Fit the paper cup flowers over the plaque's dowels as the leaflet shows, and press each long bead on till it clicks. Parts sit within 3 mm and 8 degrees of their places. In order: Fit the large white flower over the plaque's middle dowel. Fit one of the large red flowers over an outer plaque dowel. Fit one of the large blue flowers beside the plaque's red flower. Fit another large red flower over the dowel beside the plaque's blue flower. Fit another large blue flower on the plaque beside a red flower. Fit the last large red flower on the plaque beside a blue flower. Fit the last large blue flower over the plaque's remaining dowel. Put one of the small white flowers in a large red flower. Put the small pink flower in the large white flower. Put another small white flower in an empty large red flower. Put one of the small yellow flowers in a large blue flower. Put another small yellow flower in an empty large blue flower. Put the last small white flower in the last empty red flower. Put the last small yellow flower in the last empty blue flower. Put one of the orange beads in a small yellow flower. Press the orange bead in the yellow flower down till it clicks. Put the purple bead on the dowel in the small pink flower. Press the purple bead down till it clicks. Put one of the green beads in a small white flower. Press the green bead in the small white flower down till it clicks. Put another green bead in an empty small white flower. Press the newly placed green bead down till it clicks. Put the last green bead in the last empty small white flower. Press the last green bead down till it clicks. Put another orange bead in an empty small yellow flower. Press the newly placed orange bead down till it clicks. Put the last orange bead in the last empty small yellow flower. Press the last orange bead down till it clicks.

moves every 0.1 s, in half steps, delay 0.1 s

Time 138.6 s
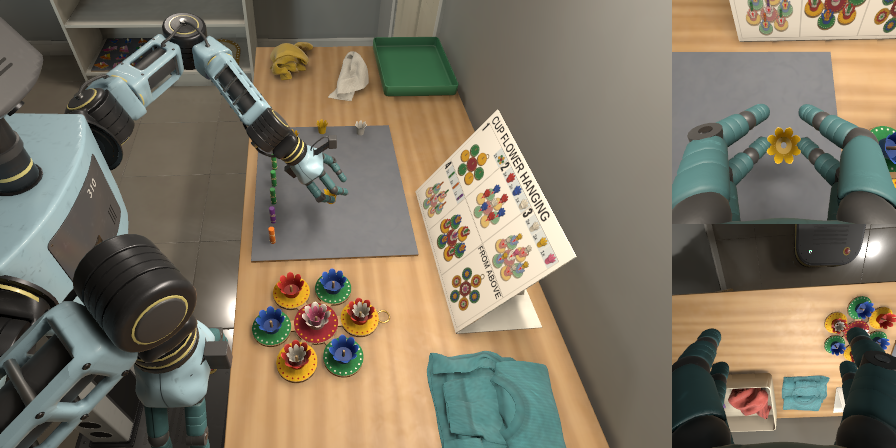C549 R465629299500600500497500600112t519434631i519566631m481566631r481434631e412606254 L507685433564577503504501400026t519521631i519479631m481479631r481521631e427626488

L527502351498516499500e601482416
L523504350498516499500e594486408
L520504351498518499500e586492402
L514506351498518499500e577498398
L511508352498516499500e569502392
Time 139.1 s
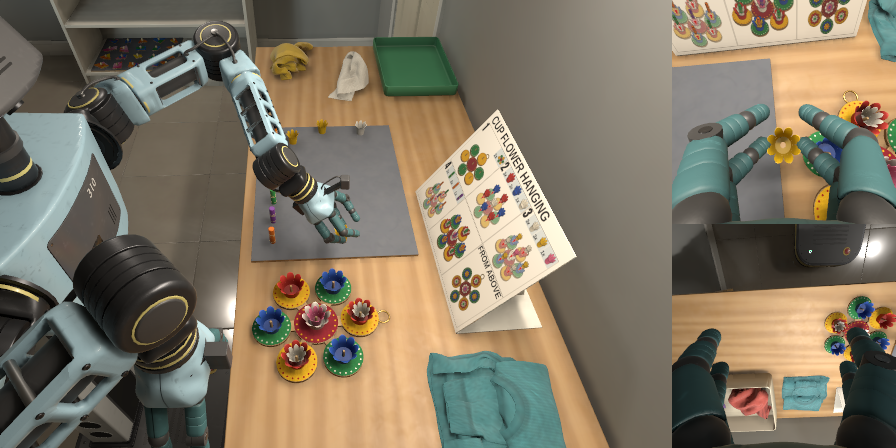C549 R465629299500600500497500600112t519434631i519566631m481566631r481434631e412605254 L513686404564577497494501400026t519521631i519479631m481479631r481521632e446623470

L507510351498516499500
L504512351498516499500m500504499r500497498
L501514352497516500500
L499518355498516499500
L496522362498514499500
